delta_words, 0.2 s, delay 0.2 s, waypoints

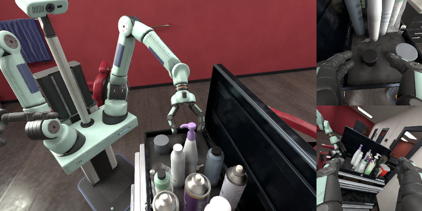R -391 295 358, 99 7 -10, -6 -41 -91, 152, tips 0 -92 177, 15 90 178, -15 90 178. L 95 539 558, 6 67 -74, -100 0 -8, 93, tips 0 59 177, 15 -57 178, -15 -57 178. Camera 1682, -4 58 81, 100 7 0

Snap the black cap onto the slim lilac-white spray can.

R right 0 L down 10 near 5 tipleft 1 close 10t500495500i500505500m500505500
